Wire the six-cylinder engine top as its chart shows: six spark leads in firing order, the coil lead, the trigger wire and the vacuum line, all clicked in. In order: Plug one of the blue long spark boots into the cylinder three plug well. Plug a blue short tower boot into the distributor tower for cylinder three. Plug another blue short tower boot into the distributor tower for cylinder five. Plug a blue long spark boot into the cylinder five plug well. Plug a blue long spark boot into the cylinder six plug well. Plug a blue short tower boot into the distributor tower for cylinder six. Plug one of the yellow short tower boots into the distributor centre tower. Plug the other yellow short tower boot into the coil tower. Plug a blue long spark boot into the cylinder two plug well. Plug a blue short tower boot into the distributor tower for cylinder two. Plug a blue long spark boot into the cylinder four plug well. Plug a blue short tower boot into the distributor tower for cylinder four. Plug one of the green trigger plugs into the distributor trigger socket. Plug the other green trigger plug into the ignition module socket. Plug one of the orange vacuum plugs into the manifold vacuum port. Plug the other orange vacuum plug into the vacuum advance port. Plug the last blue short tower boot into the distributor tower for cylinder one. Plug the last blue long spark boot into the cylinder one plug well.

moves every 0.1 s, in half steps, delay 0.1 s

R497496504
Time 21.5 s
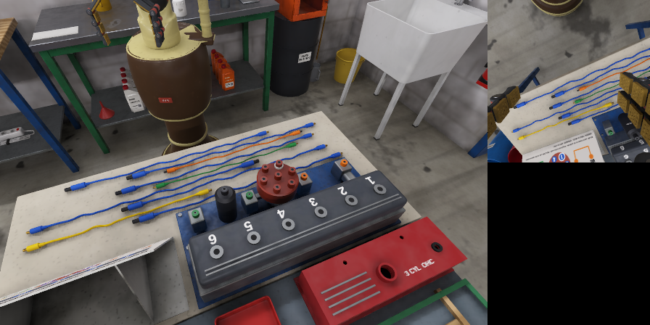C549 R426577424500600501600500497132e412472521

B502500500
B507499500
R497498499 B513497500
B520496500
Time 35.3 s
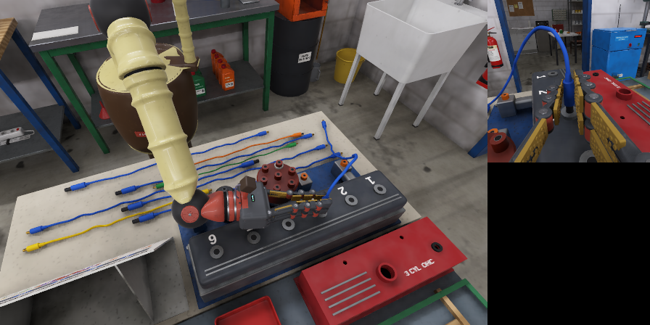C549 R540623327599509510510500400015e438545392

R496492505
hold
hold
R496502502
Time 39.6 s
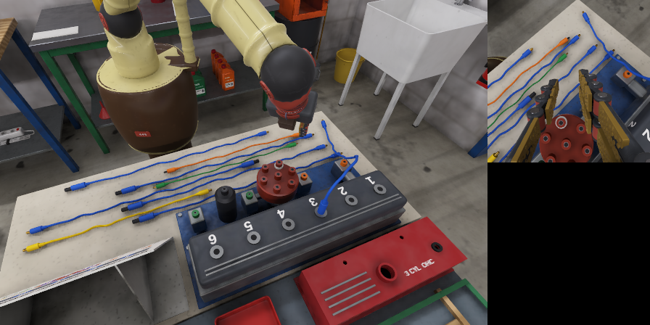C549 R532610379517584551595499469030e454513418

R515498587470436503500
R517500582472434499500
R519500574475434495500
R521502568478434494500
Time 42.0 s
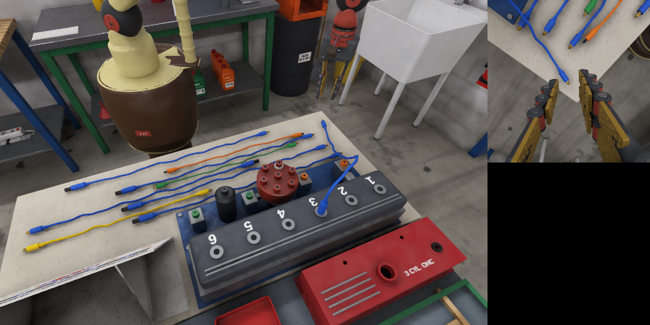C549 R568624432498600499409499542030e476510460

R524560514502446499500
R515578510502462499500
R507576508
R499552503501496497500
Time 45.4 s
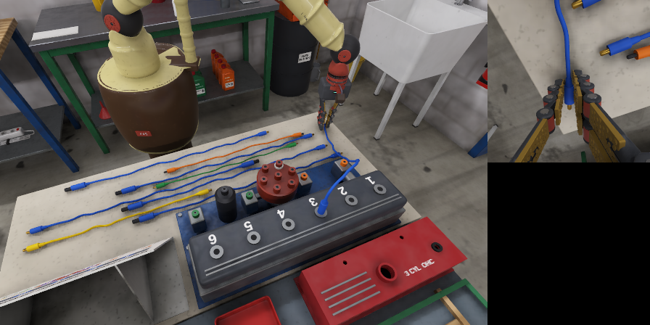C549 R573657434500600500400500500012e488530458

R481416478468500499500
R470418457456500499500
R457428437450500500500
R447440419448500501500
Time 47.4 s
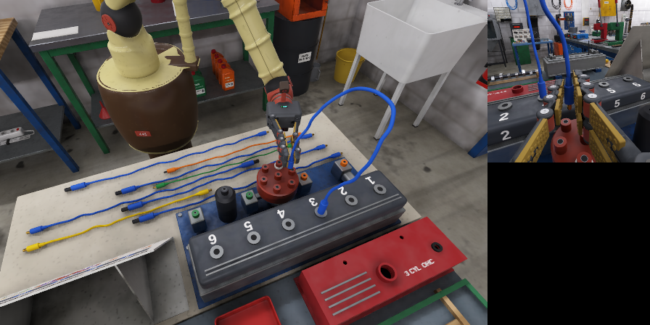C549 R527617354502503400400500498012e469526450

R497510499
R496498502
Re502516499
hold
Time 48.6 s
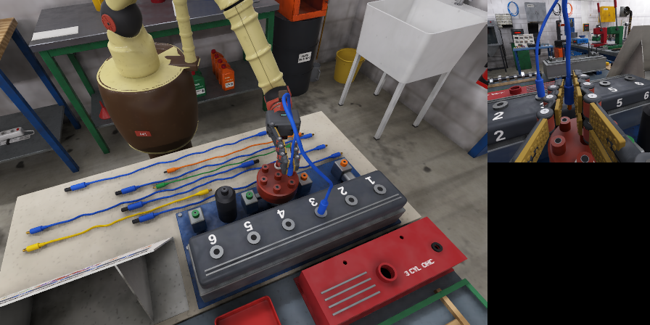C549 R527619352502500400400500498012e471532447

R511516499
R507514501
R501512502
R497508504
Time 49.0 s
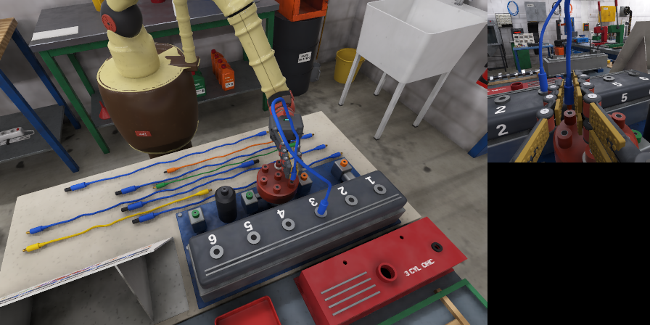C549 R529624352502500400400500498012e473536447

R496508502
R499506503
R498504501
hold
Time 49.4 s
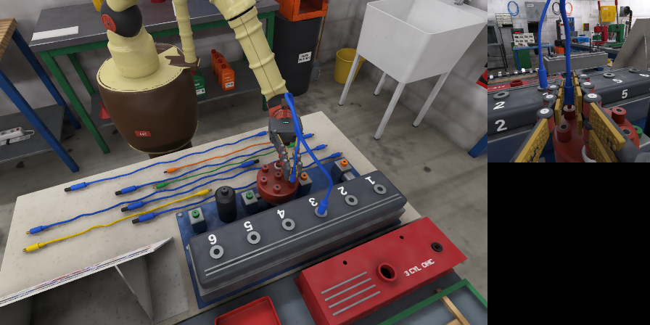C549 R529625352502500400400500498012e474537446

hold
hold
R498506501
R498514501
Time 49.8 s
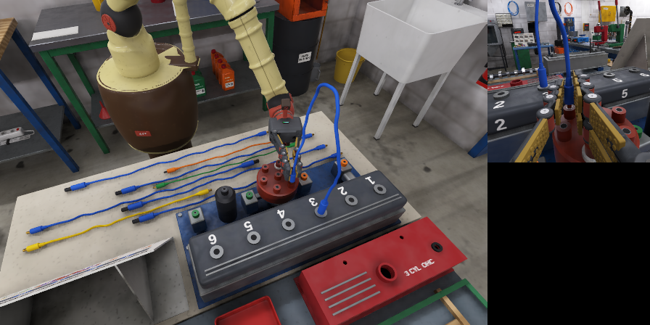C549 R529626352502500400400500498012e474538446

R498518501
R498520501
hold
hold
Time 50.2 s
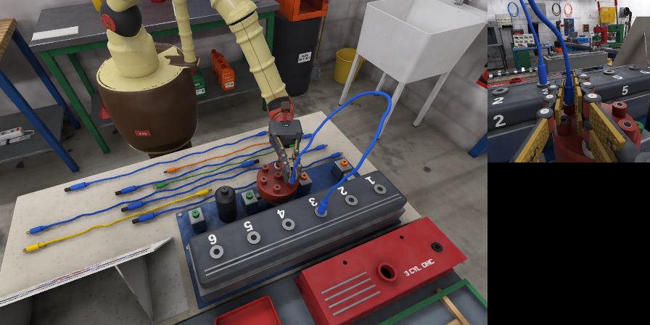C549 R529628352502499400400500498013e475540446

R498502501
R498492501
hold
R496492502
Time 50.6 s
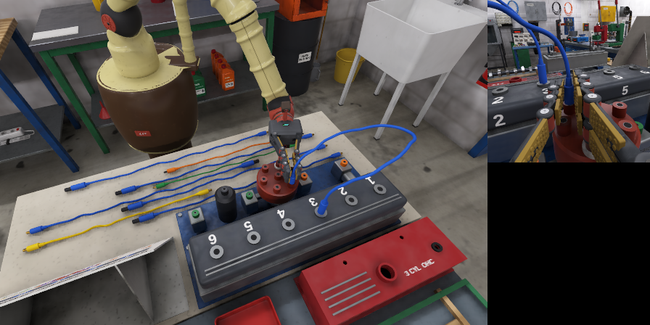C549 R529628352502500400400500498012e475540446

hold
hold
hold
hold
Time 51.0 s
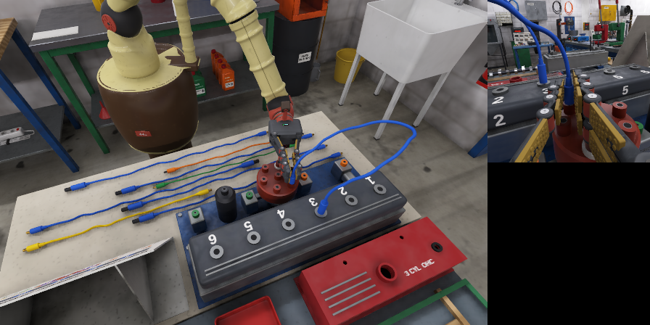C549 R529628352502501400400500498012e475539446

hold
hold
hold
hold
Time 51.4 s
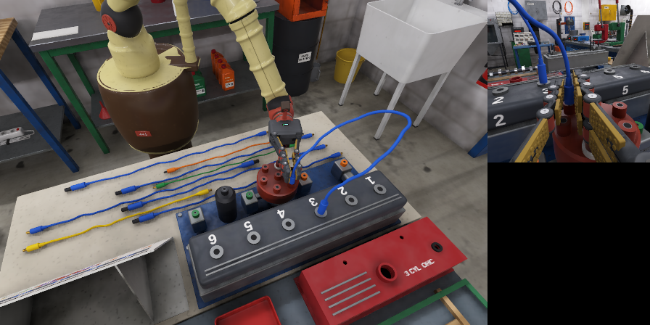C549 R529628352502501400400500498012e475539446

R496496502500500500500
hold
hold
hold
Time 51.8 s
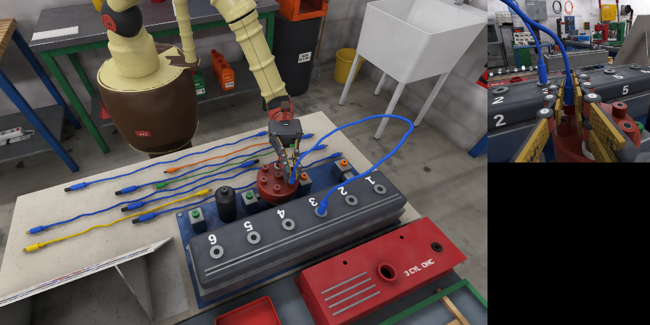C549 R529628352502501400400500498012e475539446

hold
hold
hold
hold
hold
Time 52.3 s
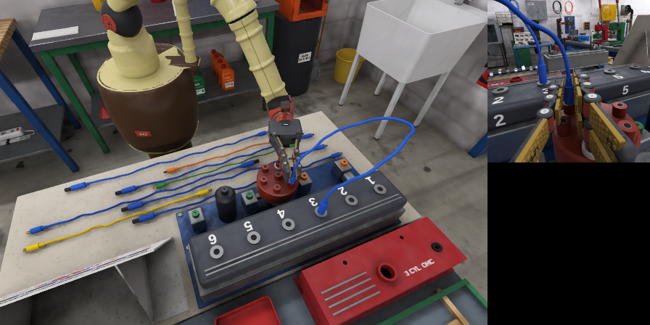C549 R529628352502501400400500498012e475539446

hold
hold
hold
R496496502500500500514
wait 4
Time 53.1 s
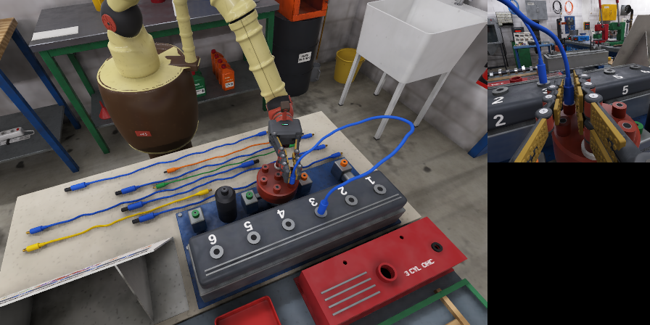C549 R529628352502501400400500498017e475539446

R499496503
R500496504
R499490523500502500500
R498482547502504499500
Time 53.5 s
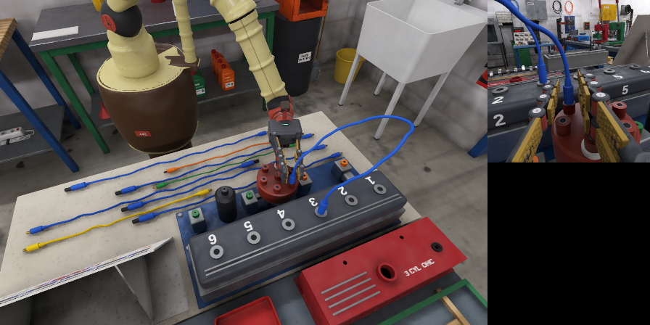C549 R529628352502501400400500498027e475539446

R498458560513512500500
R501436561527522499500
R514436559539532497500
R525464559549538494500
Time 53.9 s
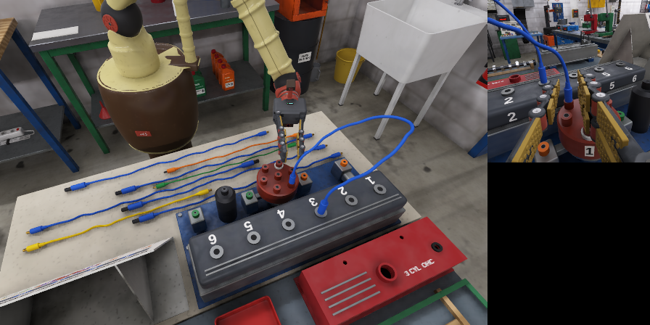C549 R530619364491513401400500509027e474529454

R539488556553542489500
R544500556553542485500
R544508556551540481500
R541510555549540478500
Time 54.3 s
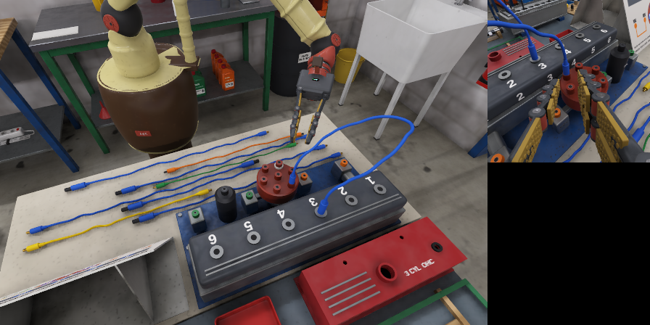C549 R538617376467549419407500537027e477522458

R538510554549540473500
R540510553547540470500
R540510553544540467500
R538514554542540464500
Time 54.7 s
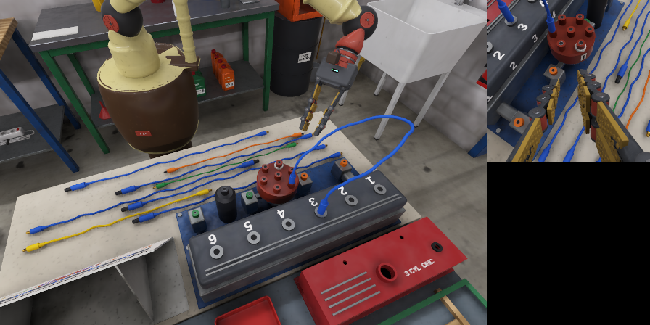C549 R547620387461578451422500563027e482523454

R537514555538540461500
R536514553536542458500
R536522553533542455500
R535532552530540454500
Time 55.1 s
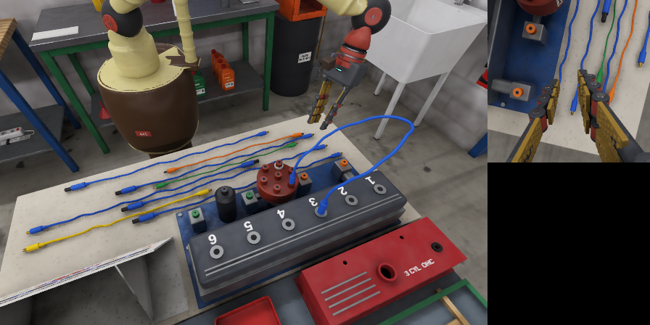C549 R556624398476596483444500583027e480523449

R528556544522532461500
R520576532516524471500
R510578518509514484500
R503562505
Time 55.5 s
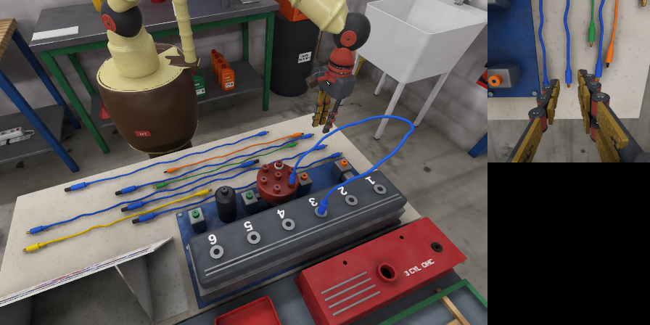C549 R561635405497600499462500592027e476521447

R498534501
hold
hold
hold
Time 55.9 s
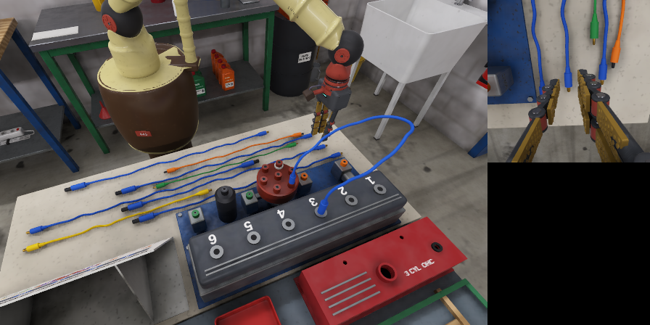C549 R562644406500600501464499593027e477524445

hold
R499500503
hold
hold
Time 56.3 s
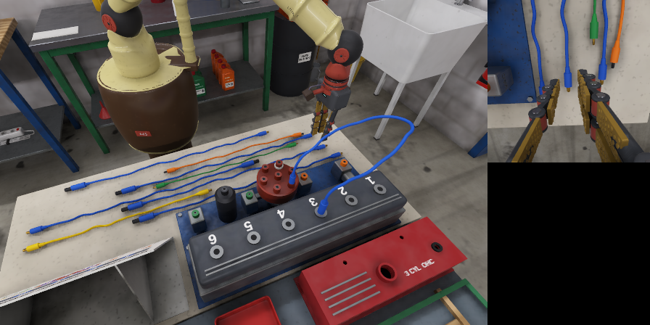C549 R562644406500600501464499593027e477524445

hold
R498506501500500500493
R498516501
R499526503
R499532503
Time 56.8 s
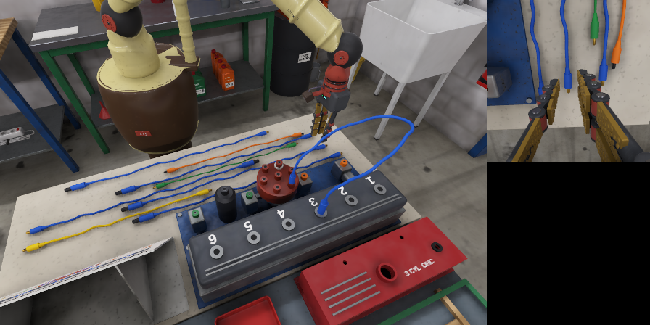C549 R562646406500600501464499593027e478526445

R499536503
R499536503
R498532501499502498500
R496528502
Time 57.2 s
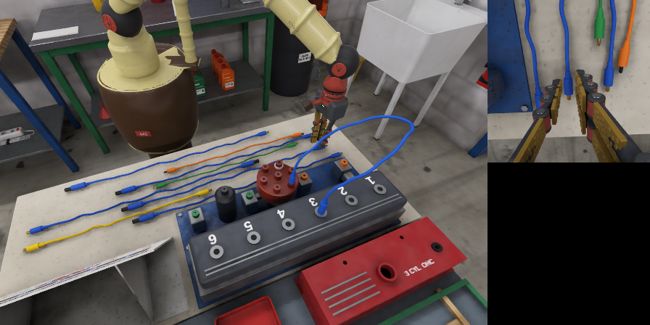C549 R562654406500600501464499593020e480530444

R498518501499500498500
R497514504
hold
hold
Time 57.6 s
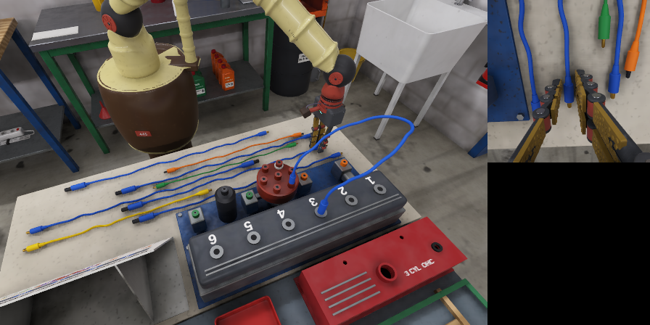C549 R562660406500600500464500593020e481533444

R496498502
hold
R496498502500500500480
hold
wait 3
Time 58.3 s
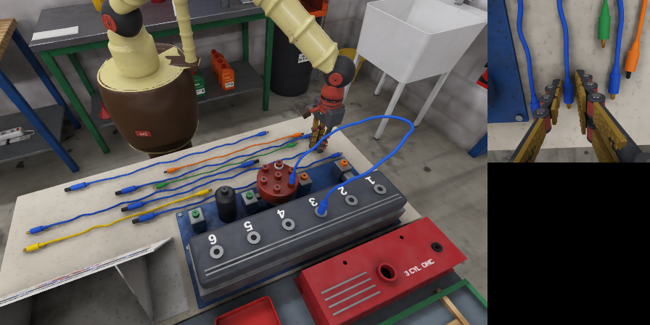C549 R562660406500600501464499593018e481533444

hold
hold
hold
R498492501
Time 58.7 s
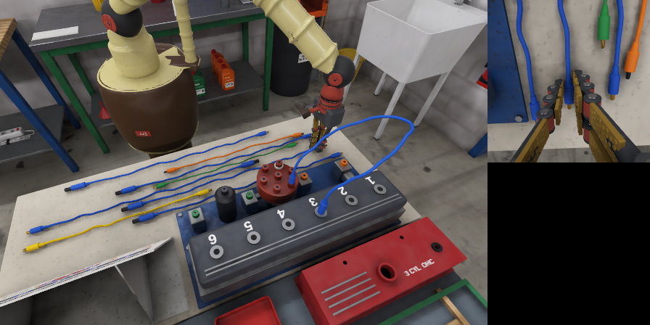C549 R562660406500600501464499593013e481533444

R498472501498500501500
R497446499497498506500
R494424497492492518500
R490416490486486533500
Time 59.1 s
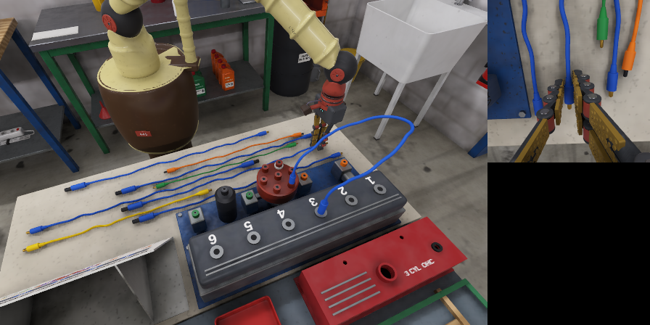C549 R562655406498600500464500593012e480531444

R483424477481482540500
R477436467478482544500
R469446460475482543500
R465450456474482544500
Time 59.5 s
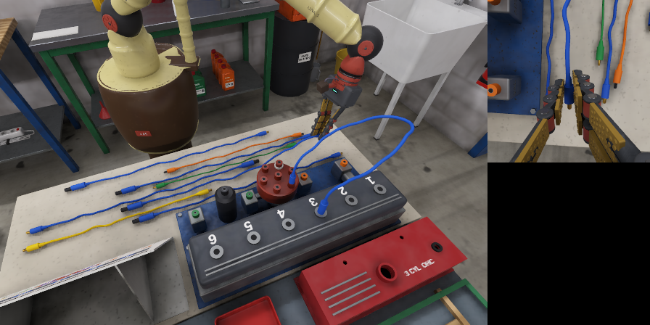C549 R559640401474596487453500588012e486533447

R462454455471482543500
R462456455468482542500
R463456456467482540500
R463458456467480540500
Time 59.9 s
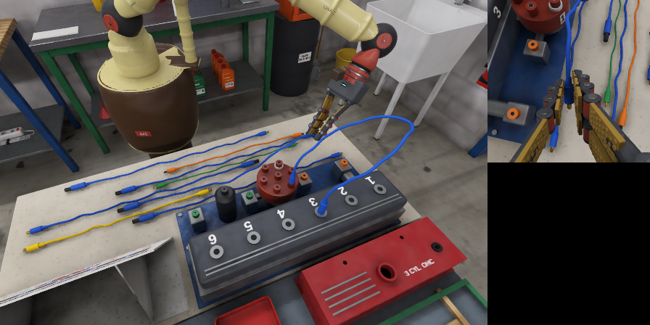C549 R552631391451579465442500581012e492540449

R462458455466480539500
R462458455465482537500
R460456456463482536500
R460458456462480534500
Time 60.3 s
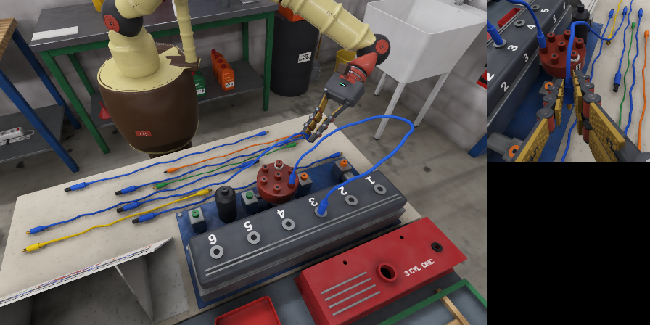C549 R545623381439554442431500573012e494543452

R460462456463480532500
R462470455463482529500
R464490454464484526500
R465512457469486523500
